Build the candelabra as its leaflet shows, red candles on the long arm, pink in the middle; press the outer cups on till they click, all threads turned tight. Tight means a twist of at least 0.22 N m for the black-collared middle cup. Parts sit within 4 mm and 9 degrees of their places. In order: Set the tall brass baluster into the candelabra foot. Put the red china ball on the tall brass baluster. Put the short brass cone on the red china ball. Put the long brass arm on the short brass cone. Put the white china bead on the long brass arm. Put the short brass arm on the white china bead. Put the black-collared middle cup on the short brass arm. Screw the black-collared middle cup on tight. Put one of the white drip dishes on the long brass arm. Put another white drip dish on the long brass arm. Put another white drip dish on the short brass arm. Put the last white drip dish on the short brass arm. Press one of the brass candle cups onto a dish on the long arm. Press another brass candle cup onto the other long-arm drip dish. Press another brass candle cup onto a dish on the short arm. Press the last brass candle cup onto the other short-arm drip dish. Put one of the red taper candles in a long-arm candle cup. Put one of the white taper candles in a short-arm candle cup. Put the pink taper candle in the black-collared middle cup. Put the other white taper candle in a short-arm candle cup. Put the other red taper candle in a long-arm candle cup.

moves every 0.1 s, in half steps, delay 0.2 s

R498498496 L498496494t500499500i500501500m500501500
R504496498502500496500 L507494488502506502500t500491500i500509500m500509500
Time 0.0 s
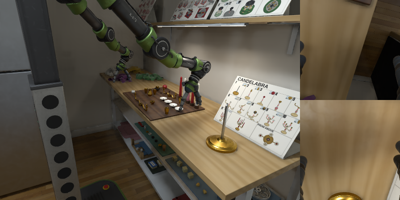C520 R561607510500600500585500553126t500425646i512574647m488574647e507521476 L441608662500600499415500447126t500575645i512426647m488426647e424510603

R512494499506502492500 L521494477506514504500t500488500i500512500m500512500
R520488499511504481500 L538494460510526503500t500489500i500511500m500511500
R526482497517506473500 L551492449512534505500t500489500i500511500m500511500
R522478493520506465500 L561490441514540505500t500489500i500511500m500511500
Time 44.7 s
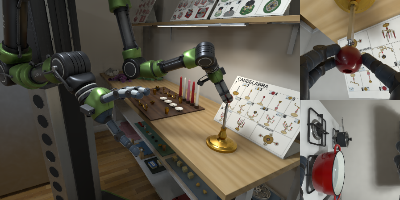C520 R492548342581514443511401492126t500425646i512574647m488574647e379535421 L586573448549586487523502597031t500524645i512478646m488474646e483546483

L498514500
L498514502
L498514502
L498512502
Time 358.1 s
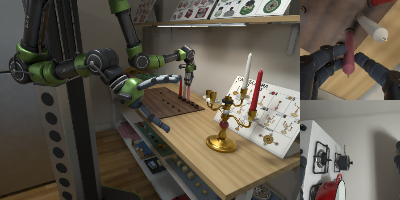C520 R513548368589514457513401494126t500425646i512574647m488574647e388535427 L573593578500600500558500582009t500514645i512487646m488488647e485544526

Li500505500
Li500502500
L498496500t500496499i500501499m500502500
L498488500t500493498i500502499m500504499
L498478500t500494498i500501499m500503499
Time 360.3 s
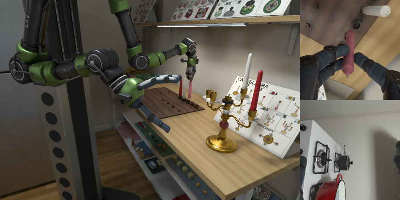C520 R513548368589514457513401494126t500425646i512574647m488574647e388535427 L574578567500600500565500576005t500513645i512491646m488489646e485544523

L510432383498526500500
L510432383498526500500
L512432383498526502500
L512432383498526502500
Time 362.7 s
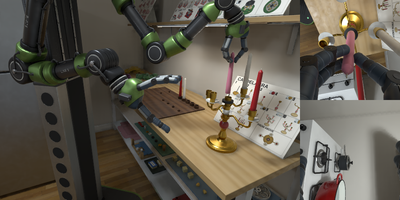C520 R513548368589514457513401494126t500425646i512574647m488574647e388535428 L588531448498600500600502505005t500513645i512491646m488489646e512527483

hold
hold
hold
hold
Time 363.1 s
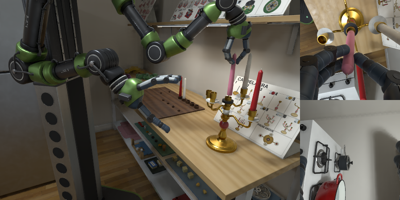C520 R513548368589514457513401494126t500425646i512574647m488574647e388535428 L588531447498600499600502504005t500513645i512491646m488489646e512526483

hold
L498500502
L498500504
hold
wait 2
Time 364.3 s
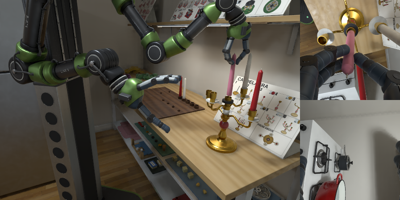C520 R513548368589514457513401494126t500425646i512574647m488574647e388535428 L588532448497600499600503504005t500513645i512491646m488489646e512527483

L498514502
L498514502
L498512502
L498512502
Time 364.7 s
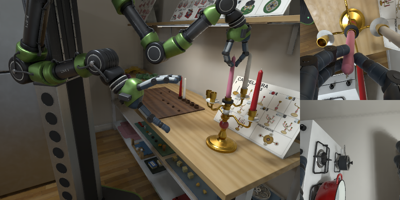C520 R513548368589514457513401494126t500425646i512574647m488574647e388535428 L588535448497600499600503504005t500513645i512491646m488489646e511528484

L498514502
L496514502
L496514502
L498512500
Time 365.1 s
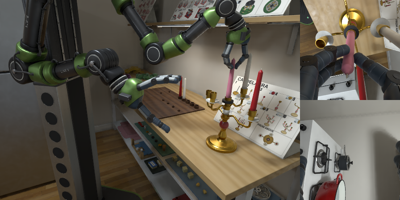C520 R513548368589514457513401494126t500425646i512574647m488574647e388535428 L588537448497600499600503504005t500513645i512491646m488489646e510529484

L498512500
L498508500
hold
hold
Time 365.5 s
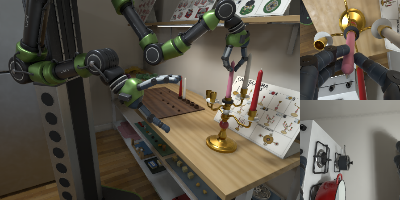C520 R513548368589514457513401494126t500425646i512574647m488574647e388535428 L588540448497600499600503504005t500513645i512491646m488489646e509529485

Lt500495498
Lt500498499i500502499m500503499
L498502502t500501500i500499500m500499500
Lt500501500i500498500m500498500
Lt500503500i500496500m500496500
Lt500504500i500495500m500496500
Lt500507500i500490500m500492500
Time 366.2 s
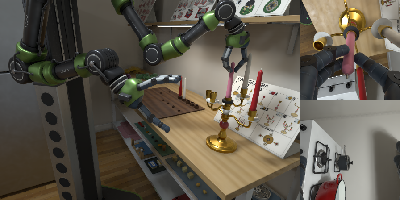C520 R513548368589514457513401494126t500425646i512574647m488574647e388535428 L588540448497600499600503504009t500515645i512490646m488488646e509529485

Lt500505500
hold
Lm500498501
hold
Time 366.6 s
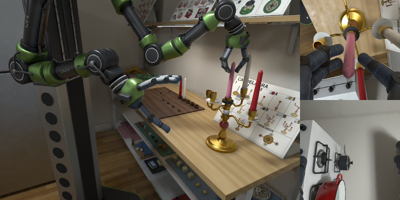C520 R513548368589514457513401494126t500425646i512574647m488574647e388535428 L588540448497600499600503504023t500521645i512481646m488481646e509529485

hold
Lt500500501
hold
hold
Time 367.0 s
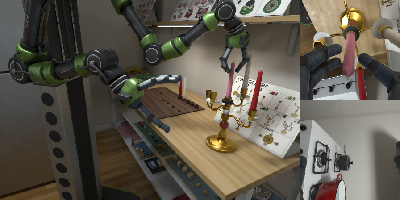C520 R513548368589514457513401494126t500425646i512574647m488574647e388535428 L588540448497600499600503504024t500521645i512480646m488480647e509529485

hold
L498496502
L498480502
L498456502
L498430504500498500500
L496416508t500502500i500498501m500498500
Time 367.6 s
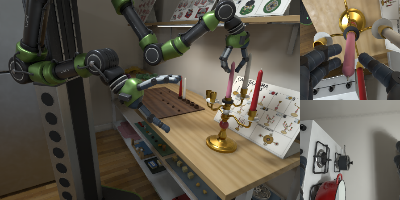C520 R513548368589514457513401494126t500425646i512574647m488574647e388535428 L588539448497600499600503504024t500521646i512480646m488480647e510529485

L492444540502490500500t500503500i500497501m500497500
L486486583502482500500
L480526617500476500500i500498500
L477542633500474500500
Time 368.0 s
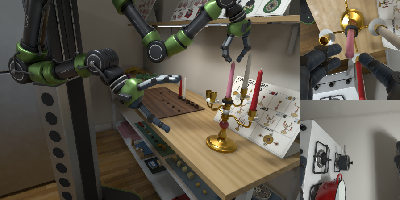C520 R513548368589514457513401494126t500425646i512574647m488574647e388535428 L588528451497600499600503507028t500523646i512478647m488478647e513527485

L477546635500472498500
L477548635502472498500
L477548633502472500500
L477548631502472500500
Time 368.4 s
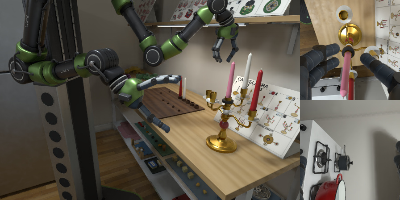C520 R513548368589514457513401494126t500425646i512574647m488574647e388535428 L584534473498600499597502523030t500524646i512477647m488477647e506535496

L479548631502472500500
L479550631502472500500
L477548633502472500500
L477548633502472498500
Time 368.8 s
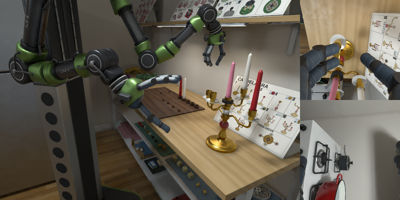C520 R513548368589514457513401494126t500425646i512574647m488574647e388535428 L581543496498600499592502539030t500524646i512477647m488477647e498540506

L477548631502472498500
L477548631502472498500
L477548631502472500500
L477548631502472500500
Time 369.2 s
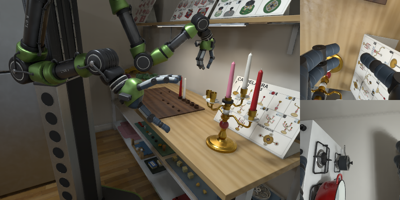C520 R513548368589514457513401494126t500425646i512574647m488574647e388535428 L578552519499600499585502553030t500524646i512477647m488477647e490543513

L479548631502472500500
L477548631502472498500
L477548631502472498500
L477548631502472498500
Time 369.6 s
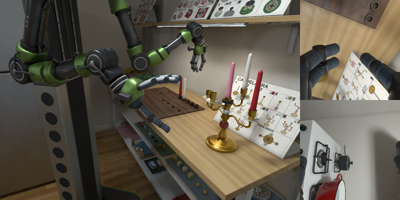C520 R513548368589514457513401494126t500425646i512574647m488574647e388535427 L574560541499600499575502567030t500524646i512477647m488477647e486544519

L477548631502470500500
L477548631504470500500
L479546631504472500500
L479546627504474500500
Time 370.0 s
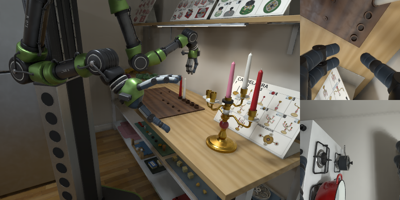C520 R513548368589514457513401494126t500425646i512574647m488574647e388535427 L571569564500600499562501578030t500524646i512477647m488477647e485544524

L482538609502478498500
L485530587502482498500
L489518555502488498500
hold
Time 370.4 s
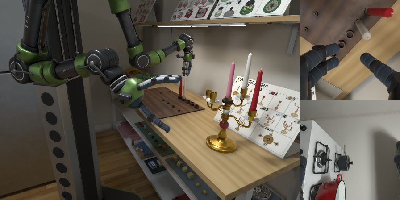C520 R513548368589514457513401494126t500425646i512574647m488574647e388535427 L568576585500600500550501587030t500524646i512477647m488477647e487543529

hold
hold
hold
L498498498
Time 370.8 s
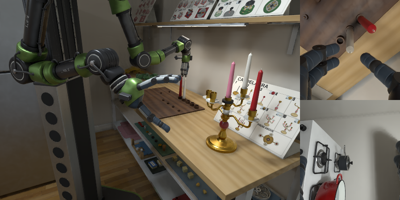C520 R513548368589514457513401494126t500425646i512574647m488574647e388535427 L567578590500600500546500589030t500524646i512477647m488477647e487543530

hold
L498498498
L498498496
hold
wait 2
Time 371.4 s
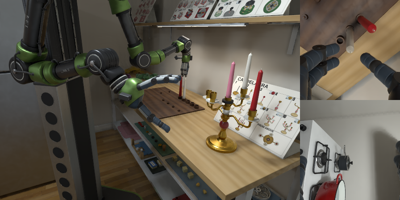C520 R513548368589514457513401494126t500425646i512574647m488574647e388535427 L567578590500600500546500589030t500524646i512477647m488477647e487543530

L498512502
L500526504
L500538504
L500542502500500500500
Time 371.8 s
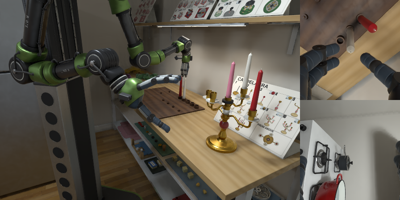C520 R513548368589514457513401494126t500425646i512574647m488574647e388535427 L567580590500600500546500589030t500524646i512477647m488477647e487543530

L498542500
L496542500t500495500i500505500m500505500
L496540500500500500500t500494500m500506500
L496538498t500494500i500505500
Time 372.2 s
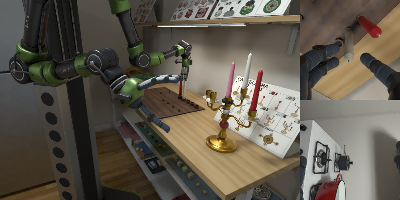C520 R513548368589514457513401494126t500425646i512574647m488574647e388535427 L568588591500600500546500589029t500523646i512477647m488478647e486543530

L498526498t500494500i500506500m500506500
Lt500494500i500506500m500506500
Lt500494500i500506500m500506500
Lt500494500i500506500m500506500
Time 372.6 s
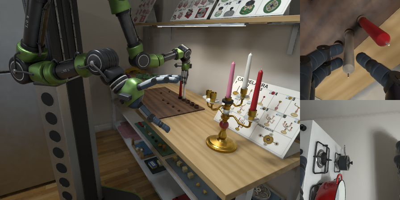C520 R513548368589514457513401494126t500425646i512574647m488574647e388535427 L568593591500600500546500589014t500516646i512484647m488485647e486543530

Lt500499500i500506500m500503500
Li500506500m500501499
Lt500500499i500506500
Lt500496499i500501500m500503499
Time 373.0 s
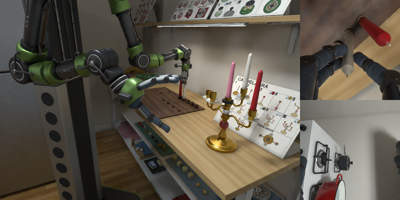C520 R513548368589514457513401494126t500425646i512574647m488574647e388535427 L568593591500600500546500589008t500514646i512490647m488487648e486543530

Lt500492497i500502498m500506498
Lt500490496i500504497m500508497
Li500505497
Lt500492497m500509497
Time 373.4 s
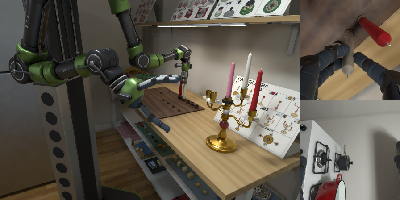C520 R513548368589514457513401494126t500425646i512574647m488574647e388535427 L568593591500600500546500589005t500512646i512491647m488487647e486543530

L498488498
L498478498
L498468500i500505498
L498466500t500492497
L498464500
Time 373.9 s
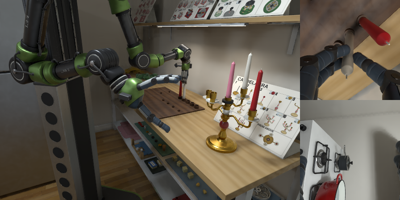C520 R513548368589514457513401494126t500425646i512574647m488574647e388535427 L568591590500600500546500589005t500512645i512492646m488488647e486543530

L498468498t500491497m500509497
L498476498
hold
Lt500491496m500510496
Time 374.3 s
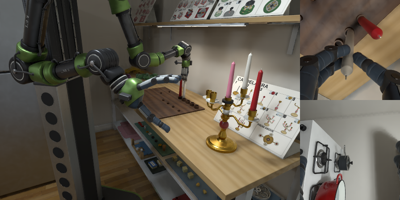C520 R513548368589514457513401494126t500425646i512574647m488574647e388535427 L568586591500600500546500589005t500511646i512492646m488487647e487543530

Li500506498
hold
Lm500511496
L497492488500502500500t500491496
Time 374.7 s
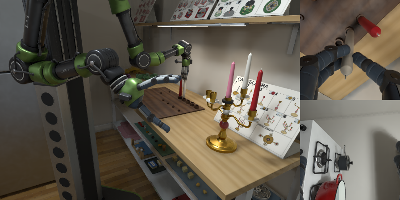C520 R513548368589514457513401494126t500425646i512574647m488574647e388535427 L568585591500600500546500589004t500511645i512492646m488487647e487543530

L496484468500506500500
L497470438500514500500
L497458410500520500500
L498446388500526500500
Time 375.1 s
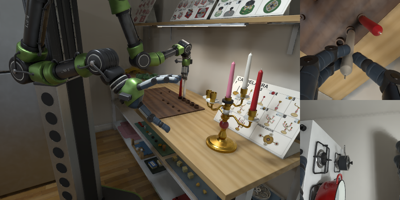C520 R513548368589514457513401494126t500425646i512574647m488574647e388535427 L568584588500600500548500588004t500511645i512492646m488487647e485544528

L500442376498528500500
L499440370498528500500
L499440368498528500500
L499440370498530500500
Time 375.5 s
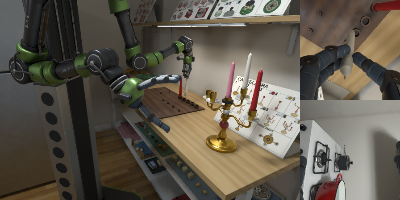C520 R513548368589514457513401494126t500425646i512574647m488574647e388535427 L568575569500600500560500580004t500511645i512492646m488487647e481546522

L497440370498530500500
L499440370496530500500
L499440370496530500500
L499440370496530500500
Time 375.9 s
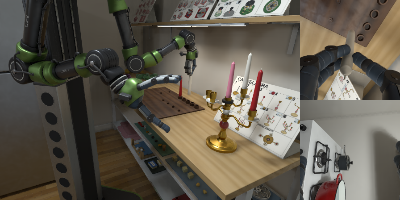C520 R513548368589514457513401494126t500425646i512574647m488574647e388535427 L568565547500600500573500568004t500511645i512492646m488487647e479546517

L499438370498530500500
L499438370498528500500
L499438370498528500500
L499440370498530500500
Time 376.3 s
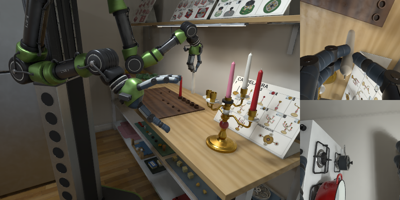C520 R513548368589514457513401494126t500425646i512574647m488574647e388535427 L568555525500600499584500554004t500511645i512492646m488487647e481546514

L499440370498530500500
L499438370496530500500
L499438370496530502500
L499440370496530502500
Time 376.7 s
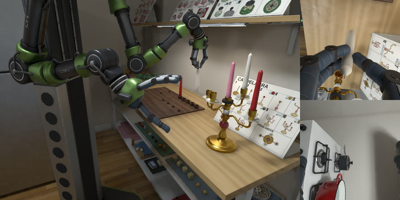C520 R513548368589514457513401494126t500425646i512574647m488574647e388535427 L568545503500600499592500539004t500511645i512492646m488487647e488544508

L499440372498528500500
L499440372498528500500
L499438372498528500500
L499440370498530500500
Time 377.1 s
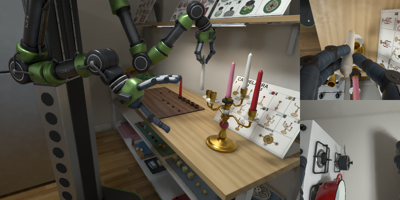C520 R513548368589514457513401494126t500425646i512574647m488574647e388535427 L568535480499600498597501523004t500511645i512492646m488487647e496540498

L499440372498530500500
L497442374498530500500
L498446376498528502500
L499466396498524500500
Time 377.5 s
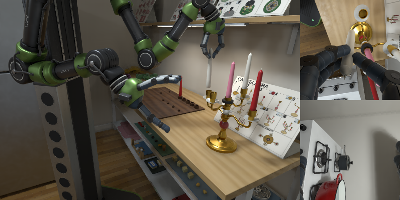C520 R513548368589514457513401494126t500425646i512574647m488574647e388535427 L569525458499600498600501505004t500511645i512492646m488487647e504533486

L498500428498516500500t500491497i500506497m500512495
L498522464
L497520486498504500500
hold
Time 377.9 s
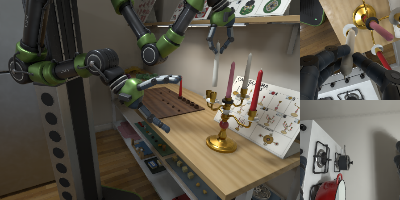C520 R513548368589514457513401494126t500425646i512574647m488574647e388535428 L569521441498600498600502492004t500511645i512492646m488488647e506529479

hold
hold
hold
hold
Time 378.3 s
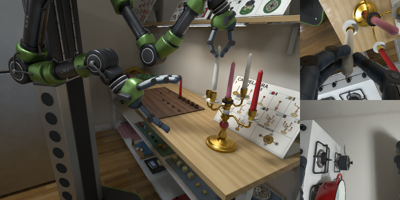C520 R513548368589514457513401494126t500425646i512574647m488574647e388535428 L569523440498600497600502491004t500511646i512493646m488488647e505529479

hold
L496498506
hold
hold
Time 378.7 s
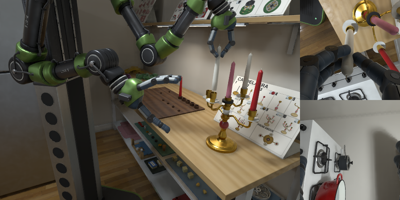C520 R513548368589514457513401494126t500425646i512574647m488574647e388535428 L569523440498600497600502491004t500511646i512493646m488488647e505529479

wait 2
L498500502
L498504502
L498508504
L498512504
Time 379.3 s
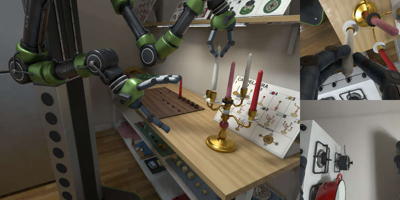C520 R513548368589514457513401494126t500425646i512574647m488574647e388535428 L569523441498600497600502491004t500511646i512493646m488488647e505530480

L496512504500500498500
L496512502
L498512502
L498514502
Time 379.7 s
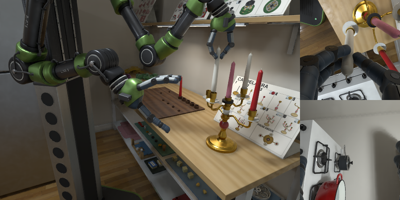C520 R513548368589514457513401494126t500425646i512574647m488574647e388535428 L569525441498600497600502491004t500511646i512493646m488488647e504531481

L498514502i500504498
L498514502
L498512502
L498512502
